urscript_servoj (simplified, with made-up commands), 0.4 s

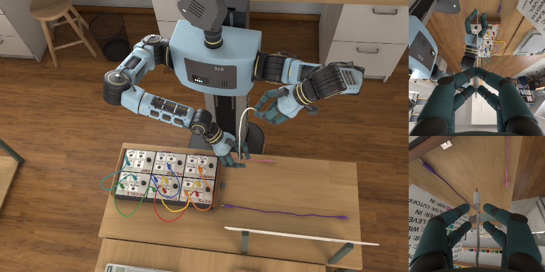R joints 111 12 -104 105 94 -35 -70, 397 179 150, 15 66 -74, -97 22 0, 22, tips 19 -19 131, 19 19 130, -19 19 130, -19 -18 130. L joints 143 60 -94 81 -33 104 53, 384 236 466, 8 -66 -74, 99 12 0, 0, tips 19 2 130, 19 -6 132, -19 -11 130, -19 8 131. Torso joints 646. Base. Camera 962 290 1383, -45 -19 -87, -26 96 -8
right: servoj([1.9406, 0.2020, -1.8091, 1.8339, 1.6466, -0.6155, -1.2202])
right: rq_move(205)
right: set_thumb([0.019, -0.019, 0.131])
right: set_index([0.019, 0.019, 0.130])
right: set_middle([-0.019, 0.019, 0.130])
right: set_ring([-0.019, -0.018, 0.130])
left: servoj([2.4884, 1.0552, -1.6366, 1.4148, -0.5718, 1.8116, 0.9334])
left: rq_move(255)
left: set_thumb([0.019, 0.002, 0.130])
left: set_index([0.019, -0.006, 0.132])
left: set_middle([-0.019, -0.011, 0.130])
left: set_ring([-0.019, 0.008, 0.131])
set_torso([0.646])
set_base([0.000, 0.000, 0.0000])

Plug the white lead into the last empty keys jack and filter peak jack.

right: servoj([1.9428, 0.2034, -1.8092, 1.8380, 1.6442, -0.6147, -1.2159])
right: rq_move(199)
right: set_thumb([0.019, -0.020, 0.131])
right: set_index([0.019, 0.021, 0.131])
right: set_middle([-0.019, 0.020, 0.131])
right: set_ring([-0.019, -0.020, 0.131])
left: set_thumb([0.019, -0.005, 0.127])
left: set_index([0.019, 0.009, 0.125])
left: set_middle([-0.019, 0.000, 0.125])
left: set_ring([-0.019, -0.004, 0.125])
set_base([0.000, 0.000, -0.0002])
